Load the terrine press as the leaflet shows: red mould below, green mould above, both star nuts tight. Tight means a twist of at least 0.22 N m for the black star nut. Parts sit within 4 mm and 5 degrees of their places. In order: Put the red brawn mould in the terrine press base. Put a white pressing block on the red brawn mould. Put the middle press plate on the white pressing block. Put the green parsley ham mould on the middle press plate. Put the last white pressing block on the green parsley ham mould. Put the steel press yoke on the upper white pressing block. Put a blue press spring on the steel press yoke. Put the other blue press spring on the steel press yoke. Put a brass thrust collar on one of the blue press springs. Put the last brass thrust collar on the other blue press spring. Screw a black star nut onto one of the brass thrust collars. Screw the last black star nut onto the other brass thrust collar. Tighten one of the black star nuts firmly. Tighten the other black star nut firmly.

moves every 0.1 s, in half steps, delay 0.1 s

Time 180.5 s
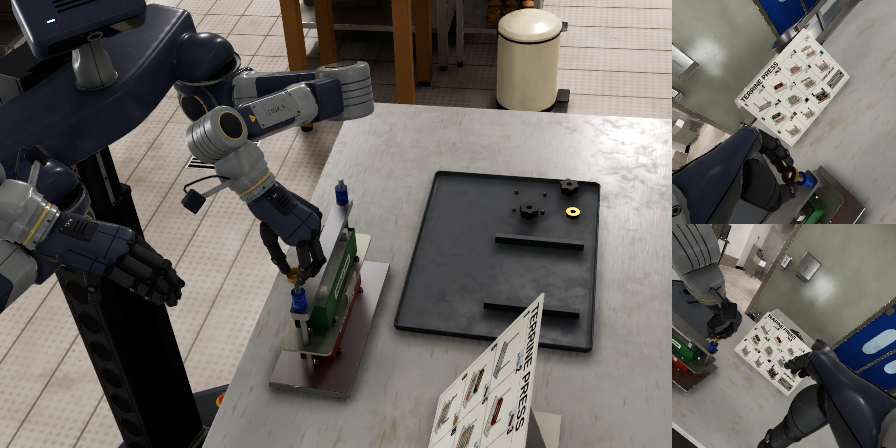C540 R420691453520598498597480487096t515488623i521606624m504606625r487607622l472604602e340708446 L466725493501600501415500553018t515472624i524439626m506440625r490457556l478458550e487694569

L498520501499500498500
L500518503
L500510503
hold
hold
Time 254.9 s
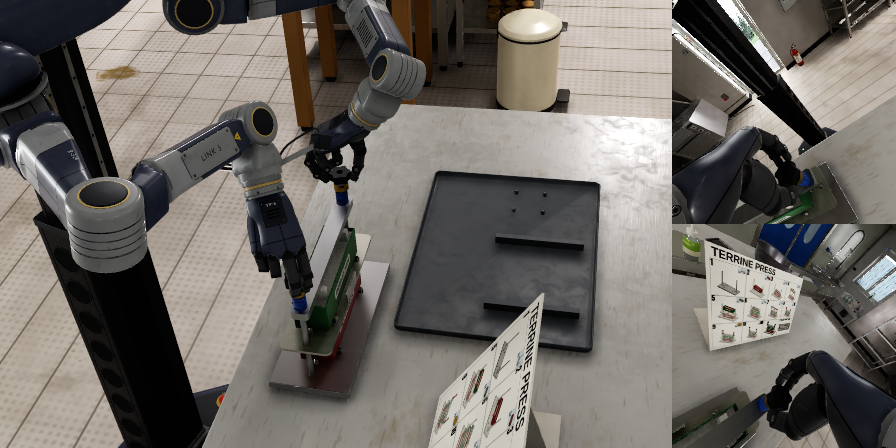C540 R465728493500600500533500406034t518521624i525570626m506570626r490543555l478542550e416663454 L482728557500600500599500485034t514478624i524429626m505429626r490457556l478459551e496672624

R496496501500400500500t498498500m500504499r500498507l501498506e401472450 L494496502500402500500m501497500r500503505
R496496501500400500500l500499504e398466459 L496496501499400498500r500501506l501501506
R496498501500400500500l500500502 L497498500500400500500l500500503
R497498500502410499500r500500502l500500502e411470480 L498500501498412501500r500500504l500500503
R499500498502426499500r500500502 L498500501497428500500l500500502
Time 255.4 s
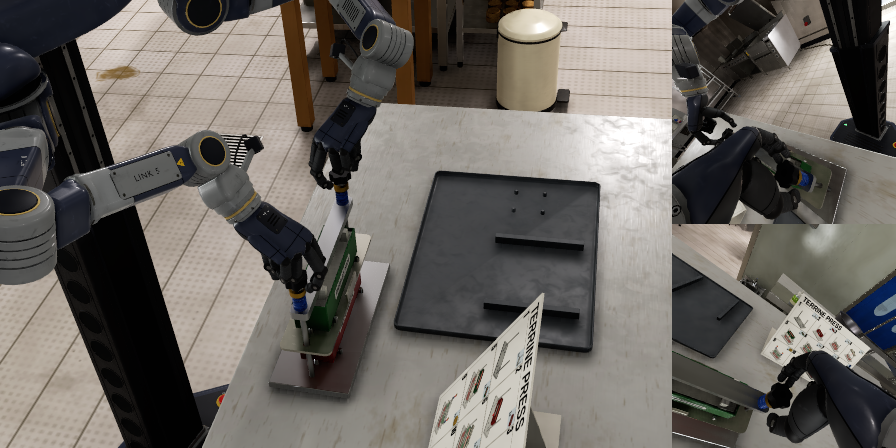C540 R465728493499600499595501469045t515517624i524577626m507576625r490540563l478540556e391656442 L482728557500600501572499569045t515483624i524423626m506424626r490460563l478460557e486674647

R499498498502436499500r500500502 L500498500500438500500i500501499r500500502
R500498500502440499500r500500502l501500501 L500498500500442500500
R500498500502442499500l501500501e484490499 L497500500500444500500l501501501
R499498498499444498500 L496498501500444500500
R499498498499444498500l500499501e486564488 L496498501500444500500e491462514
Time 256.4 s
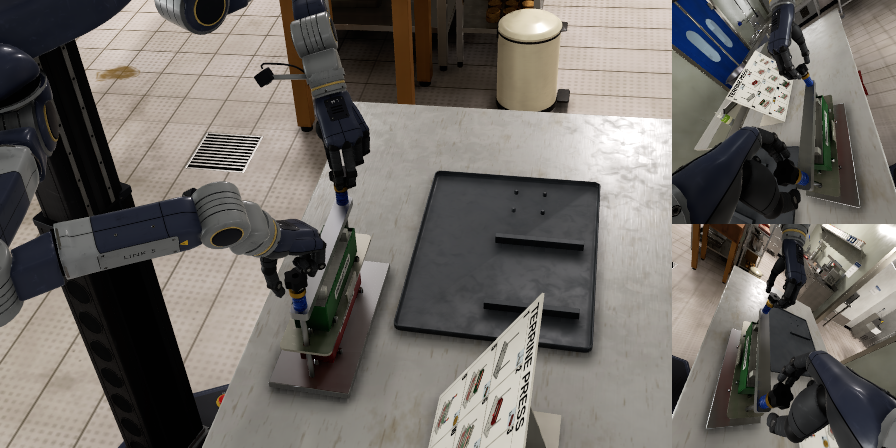C540 R465727493500600500562500578045t515517624i524577626m507576625r490540566l478539559e380672440 L482728557500600501463499593044t515483624i524424625m506424626r490460566l479461560e476665660

R500500503498412501500 L503498500499410498500
R498500501497406500500e589498525 L500498500500404500500
R497500500499402498500 L500498500502402499500e565560367
R499500498500400500500e595474538 L497500500503400500500e564520353
R497500500498400501500 L496500501502418499500e549482377
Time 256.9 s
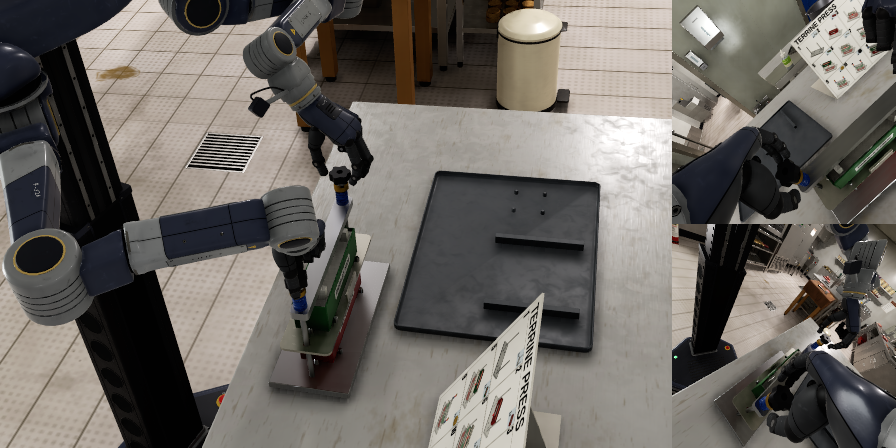C540 R465727493501600500482500598045t515517624i524577626m507576625r490540566l478539559e400675446 L482728557499600499406500533044t515483624i524424625m506424626r490460566l479461560e489683638

R497498500497400500500 L496498501503458498500
R497498502497400500500e576460550
R496498505497400500500e570434552 Le503496498
R497496502497420500500e550450542
R497498500498460501500
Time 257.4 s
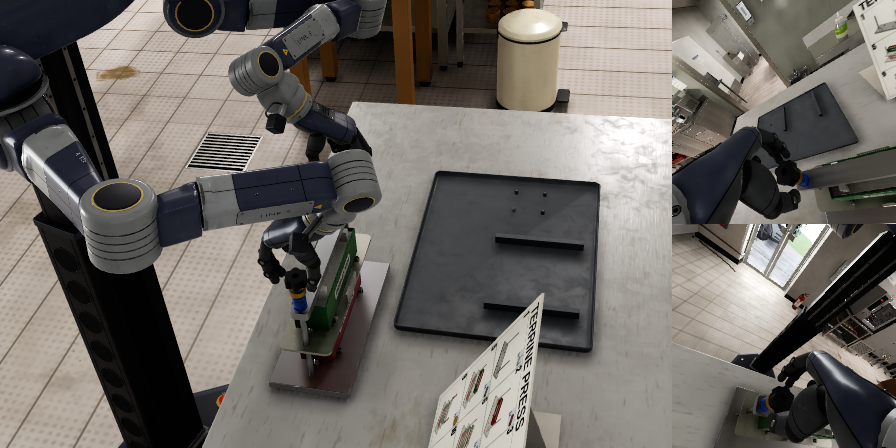C540 R465728493500600500409500541045t515517624i524577626m507576625r490540566l478539559e422665459 L482728557500600500400500496044t515483624i524424625m506424626r490460566l479461560e495681622

hold
hold
hold
R498498501
hold
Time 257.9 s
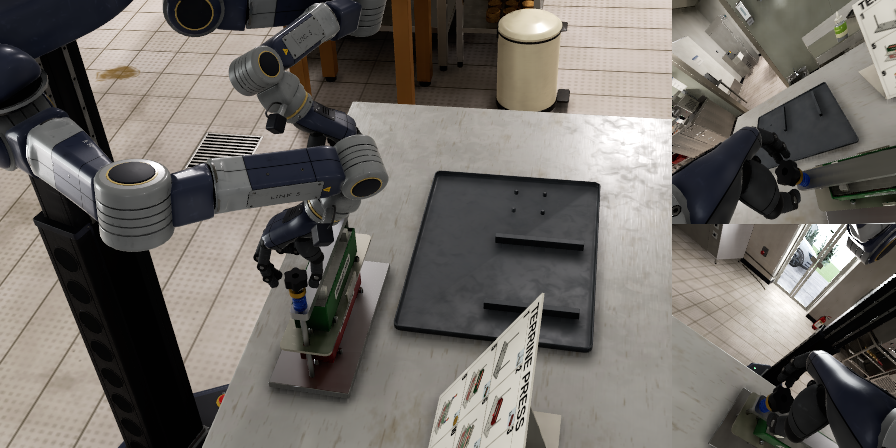C540 R465728493500600500403500525045t515517624i524577626m507576625r490540566l478539559e424662461 L482728557500600500400500496044t515483624i524424625m506424626r490460566l479461560e495681622

Re500510500
Re496522498
Rt500501500i500498500e496530498 Lt500499500m500501499
Rt500505500i500494500m500495500 Lt500495500i500504500m500506499e502494503
R496500501 L500498500m500505500e504484505
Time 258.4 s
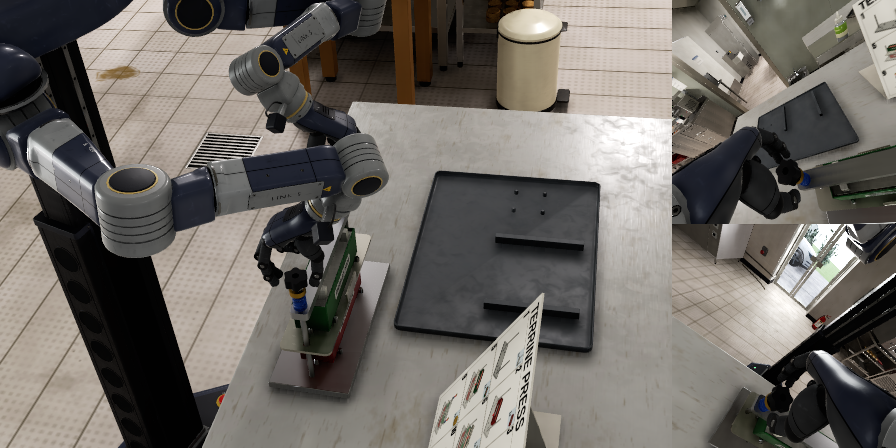C540 R465727493500600500403500525044t515517624i524576626m507576625r490540566l478539559e424666461 L482728557500600500400500496044t515483624i524424625m506424625r490460566l479461560e495681622

Rt500505500i500494500m500495500 Lt500496500m500504500e505478504
Rt499504500i500494500m500495500 Lt500496500i500504500m500504500e506480501
Rt499499500i500494500m500496500 Lt500496500m500505500e505478496
Ri500494500m500495500 Lt500501500i500503500e505476496
Rt500502500i499498500m499500500 Li500503500m500499500
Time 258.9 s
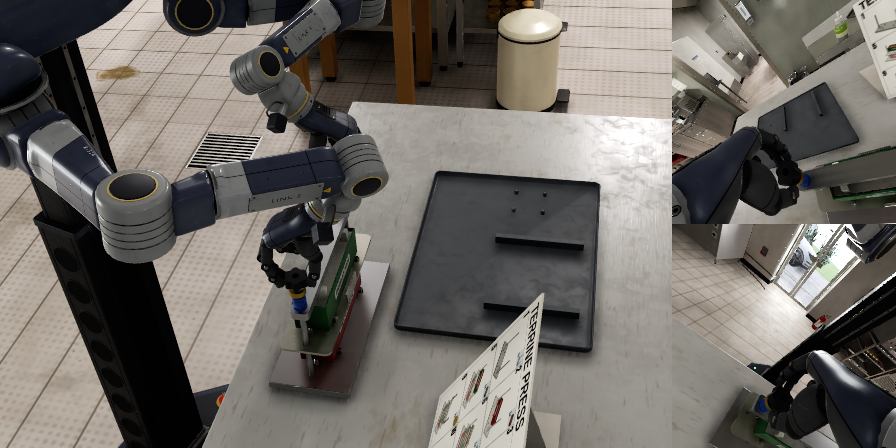C540 R465727493500600500403500525032t515521625i524567626m507569625r490540566l478539559e424667461 L482728557500600500400500496032t515478624i524430625m506431625r490460566l479461560e496676622

Rt501514497i499494498m500495498r500500499l500501499 Li500504501m500499500
R498500501500526500500t502526493i498489496m500491496r500500497l501500497 Lt501493499i499501500m500504499
R498500501500566500500t503531490i498485495m500487495l501501497e467512473 L497500500t502482496i499506498m499509497r500500498l500500498
R496498501500592497500m499487495r500500497e450510458 Lt502482496i499506498m499509497r500500497l501500497
R496498501500600497500i497483495m499486495r500500497l501500498 Lt502480495i499508498m500509497r500500497
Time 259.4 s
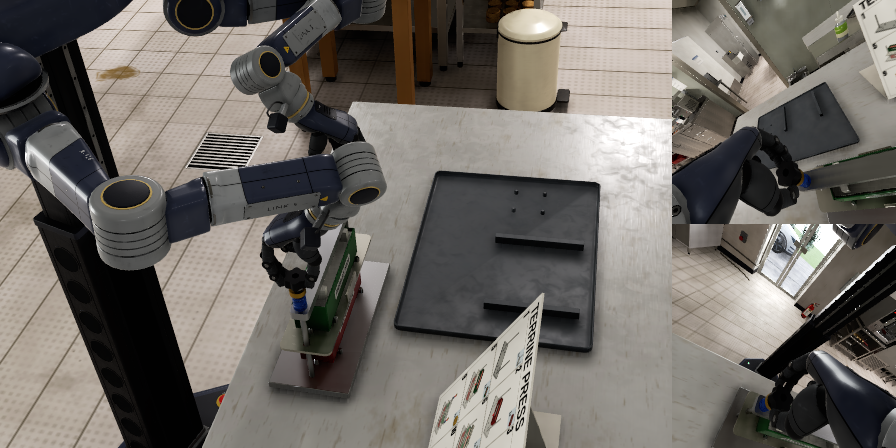C540 R465728493500600499412500547027t515524624i524565625m507567625r490540563l479539557e421668458 L483728557500600500400500496030t515477624i523432625m506433625r490460565l479461559e497674621

R496500501502600499500r500500497l500500498e422516451 L497498500500526500500t502478494i499509497m500510496r500500497l501500497
R497500500502600499500r500500497l500500498 L498498501500566500500i499510497r500500497e480456589
R497500500500600500500 L498500501500592500500t503478494m500511496r500500497l500500498e459442624
R497500500500600500500r500501497l500501498 L498500501500600500500r500500497l500500498e438440630
R496500498499596498500 L496498501500596500500t502475492i498512497m500512496l500499498e434434611
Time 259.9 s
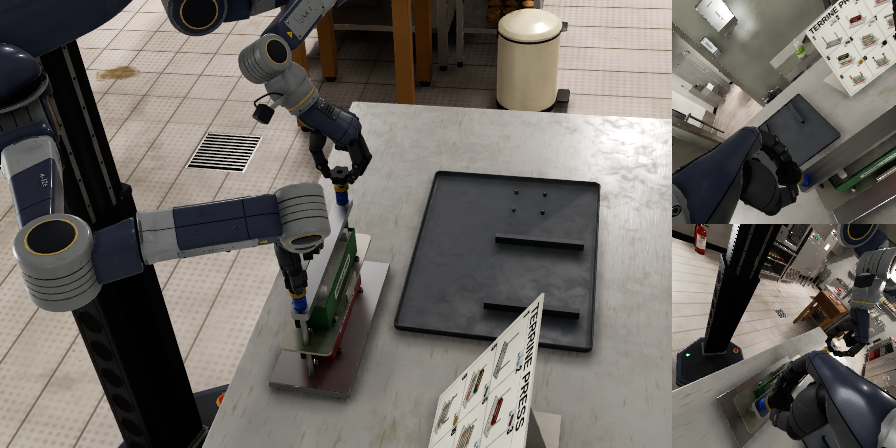C540 R465728494500600500488500599027t514524624i524565626m506567625r490540559l479540554e400671445 L483728557500600501407499537028t515476624i524432625m506433625r490460561l479461555e492666637

R496500498499590498500 L496500501498592501500t501472491i498513496m499513495r500499498l500499498e439422575
R495500496500582497500r500501499l500501498 L496500501498582501500i498514496m499514495r500499498
R495498496500568497500 L496500501498566501500t501474491l500499499e473448518
R495498496500556500500 L496500501498556501500r499499499l500499499e486486511
R495500496498552501500t505528491i497483494r499501499 L497500502498552501500e493500508
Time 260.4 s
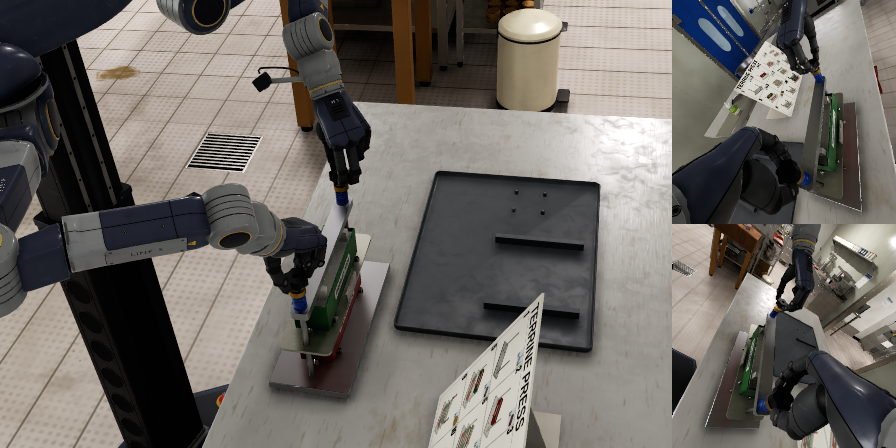C540 R465728494500600501563499577027t514524624i524565626m506567625r490541557l478541551e381666440 L483728557500600501463499593028t516475624i523431625m506433625r490459557l479460552e479648655

R495500496497552500500 L497500502500552500500
R495500496497554500500e506426508 L497500502500554500500t500474491r500499499l500499499
R492500496497554500500e514440512 L496500501500556500500
R493500498497556502500e515472506 L496500501501556502500
R493500498497560502500 L496500501501560502500
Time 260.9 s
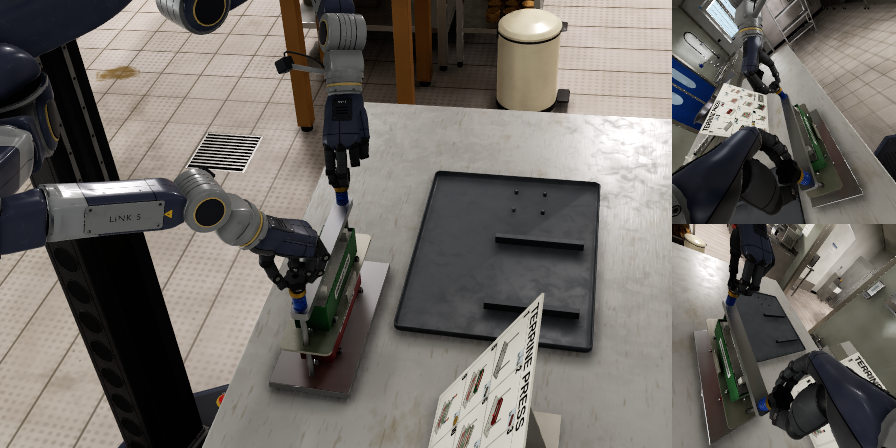C540 R465728494501600501593499537027t515525624i524566626m506568625r490542556l478542551e380650441 L483728557501600500513500599027t516474624i523431625m506433625r490458556l478458551e478655657

R492500499498564501500 L496500501501566502500
R493500498497568500500 L496500501500568500500
R493500498497580500500e564534509 L496500501502580499500e545522440
R493500498498592501500 L495500504502592499500
R493500498498598501500e606528533 L497500502503598500500e552506410
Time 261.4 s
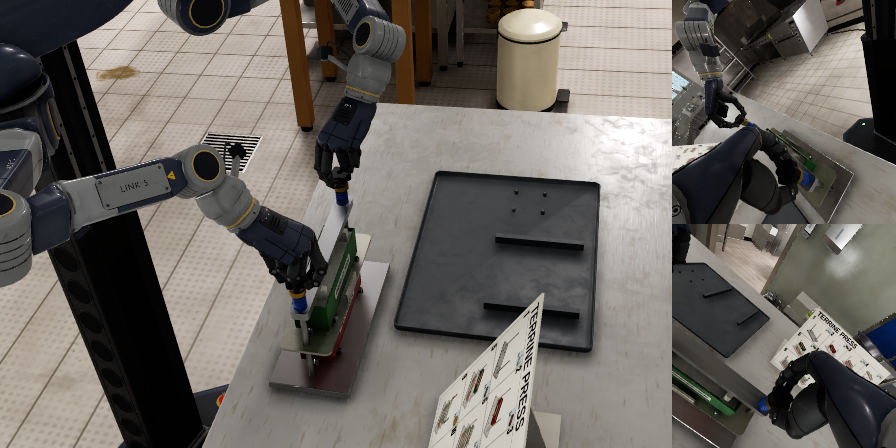C540 R466728494501600501596499473027t516525624i524567626m506568625r490542556l478542551e389656442 L483728557500600499570500571027t515474624i523431625m506432625r490458556l478458551e486667648

R492500499497600502500 L497500502503600500500
R493500500497602502500e602532551 L497500502502600499500t501475492m500516494r500499500e537494406
R493500500498596504500t500527491i497481493r500501500e587508554 L497500502502594499500
R493500500498562504500e555492539 L497498502502562499500
hold
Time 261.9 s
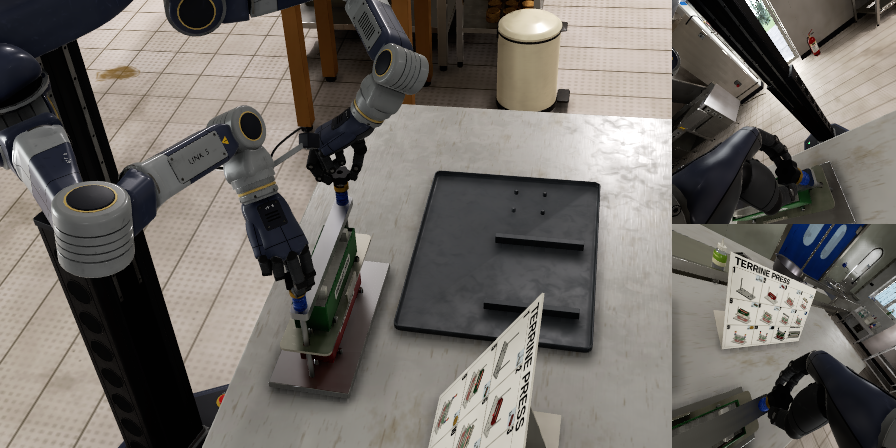C540 R466728493501600501535500406027t517525624i524566626m506567625r490542556l478542551e415663453 L483728557499600500599500486028t514474624i523431625m506432625r490457556l478458551e497667624

R491498502
R491498502498500501500
Rt499528491i498482494
hold
Rt498523493i498486495m500489496 Lt502479494i499511497m500513495
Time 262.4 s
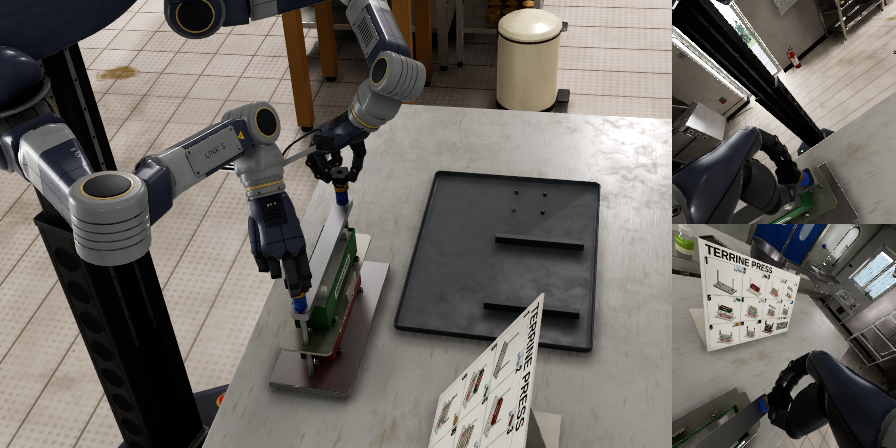C540 R466728493501600500525500403027t517524624i524566626m506566625r490543556l478542551e418662456 L482728557499600500597501476028t513475624i523432625m506432625r490457556l478458551e497667621

Rt499509498i498495498m500496498 Lt501492498i500504499m500505498
Rt500499500i499501500m500501500e500484500 Lt500501500i500499500m500499500
Rt500498500i499502500m500502500e501476502 L498500504t500502500i500498500m500498500
R494498499500494500500t499497500i499502500m500502500e496478498 L495500504499496498500t500503500i500497500m500497500
R499500498500458500500t499496500i499503500m500504500e471474482 L494500502499462498500t500503500i500496500m500497500
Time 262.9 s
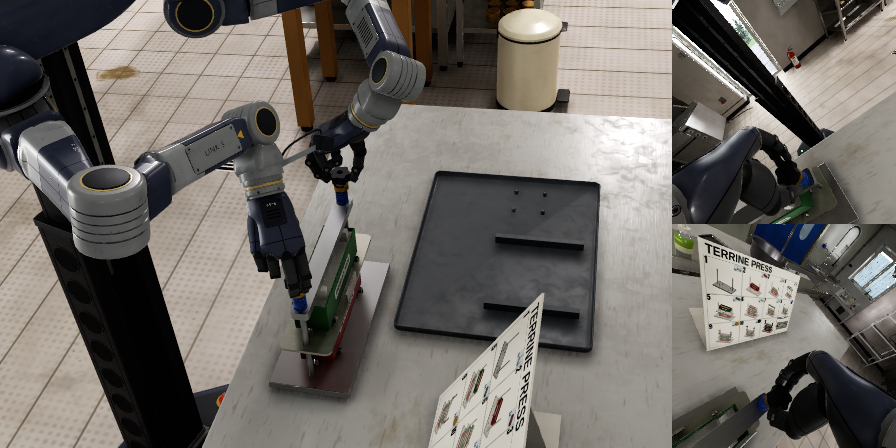C540 R465728493500600500525500403031t518522624i525569626m506568625r490543556l478542551e418659456 L483728557500600500597500476032t513477624i524430625m506430626r490457556l478458551e498667621

R499500498500416500500t499494500i499508499m500507500r500500503l500499501 L496500501500422500500t501506500i500495500m500494500r500502503l500501501
R498498501500398500500t498496500r500499504l501498505 L497498500500404500500t502505500r500502506l501502505e472506585
R496496501500394500500i500504500r500496505l500499504 L497496500500400500500t502503500r500500505l500502504
R496498501499396498500t499500500r500498505l500500504 L496498501500404500500r500500503l500500504e459496584
R497498500499400498500i500499500r500501504l500499504 L497498500497408500500r500500502l500501504
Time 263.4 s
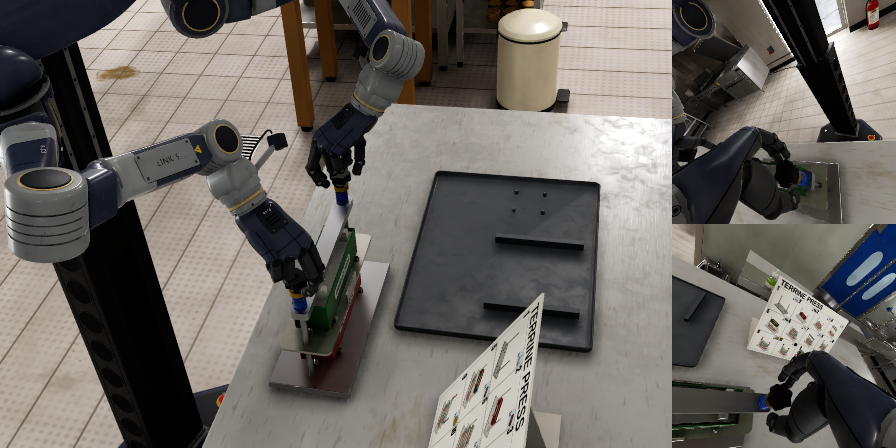C540 R465728493499600500583501444045t516517624i524577625m506576625r490541560l478540554e400653446 L482728557500600501591499542044t514483624i524424625m506424626r490459561l478460554e491668639

R499498498500412500500r500501503l501499504 L498498501497420500500r500500502l501501504e459482564
R499496498502428499500r500500502e444496490 L498500501498434501500t500499500r500500502
R500498500502438499500e459516489 L500500500500442500500r500500502
R502500499502440499500r500499501 L499500498500446500500
R500498497500442497500 L497498500499446498500r500501501
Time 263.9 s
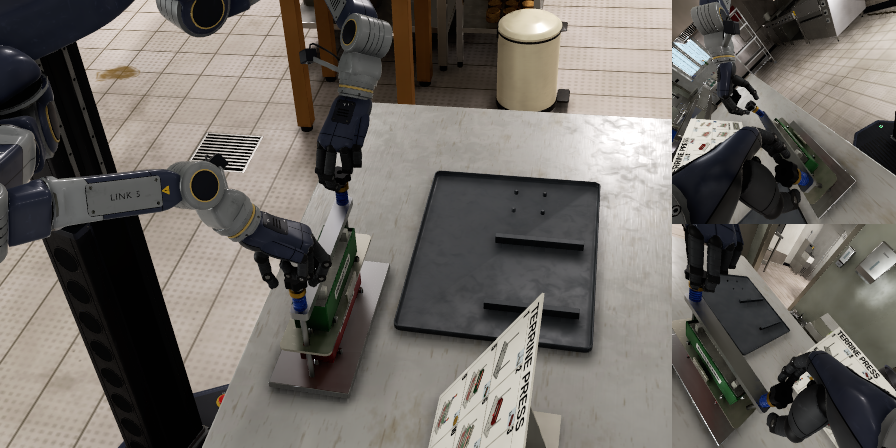C540 R465728493499600499598501518044t516517624i524576625m506576625r490541565l479539559e382650442 L482728557500600500540500592044t515483624i524424625m506424626r490459564l479461559e481662654

R499498498500444497500e481558489 L497498502499446498500r500501501
R498498501500444500500e487602487 L497498502500448500500
R497498502500442500500e499610496 L496500501500448500500e495456494
R497500500500442500500e514594505 L494500499500448500500e498496501
R498500501500440500500 L497500500498446501500
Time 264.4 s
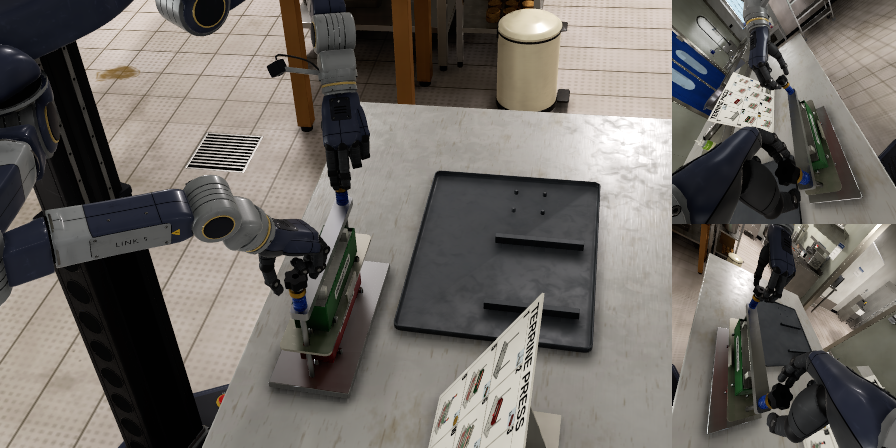C540 R465728493500600500575500566044t516517624i524576625m506576625r490540566l479539559e378667440 L482728557500600500490500600044t515483624i524424625m506424626r490460566l479461559e477649656

R500498503500440500500 L498498501500444500500
R500500503500432500500 L500500503500434500500
R498500501499420498500e573506517 L501498502500424500500
R498500501497410500500 L502498499499414498500
R499500498498402501500e594488531 L500498497500406497500e571570398
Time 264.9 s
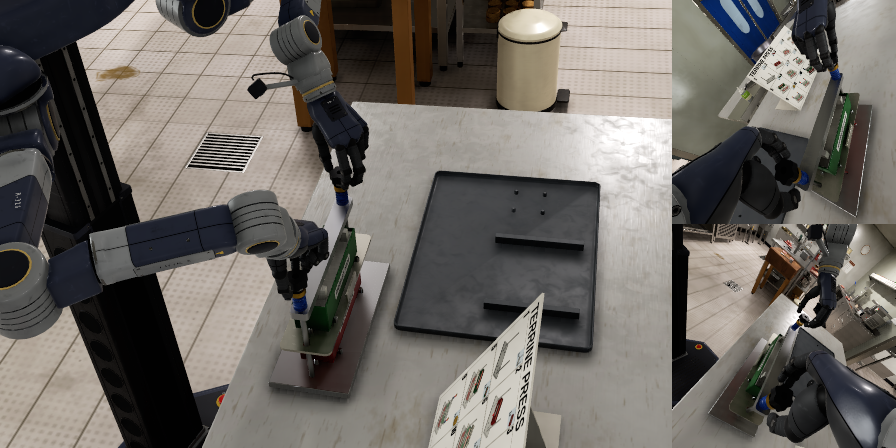C540 R465728493500600500520500598044t516517624i524576625m506576625r490540566l479539559e390677443 L482728557499600500436499577044t515483624i524424625m506424626r490460566l479461559e481662654

R497500500500396500500e600474539 L499500498502402499500e572560370
R497500500500394500500 L497500500503400500500e561530353
R497500500498394501500e590474552 L497500502503418500500e540496378
R497498500497394500500e581450554 L494498502503458498500
R497496502497414500500e561440547 L495498504e506490475
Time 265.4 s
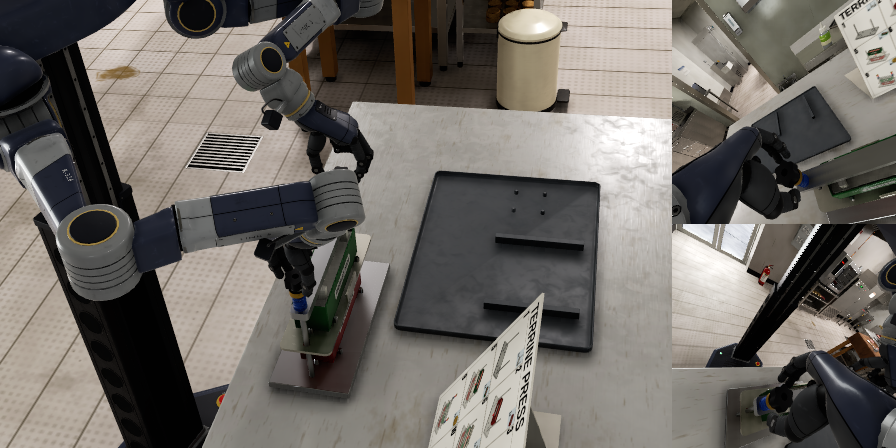C540 R465728493500600501430499571044t516517624i524576625m506576625r490540566l479539559e415672454 L483728557500600499400500501044t515483624i524424625m506424626r490460566l479461559e497673624

R497496502497458500500
hold
R496502498500500500500
hold
R499500498500500500500
